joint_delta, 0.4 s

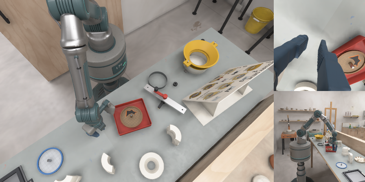R joints 51 37 106 1 37 -50, 369 -414 77, 0 1 -100, 3 100 1, 28. Torso joints 258. Base. Camera 640 -478 928, -26 36 -90, 82 58 0

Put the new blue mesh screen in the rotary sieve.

R601564374491559406500 B500500500
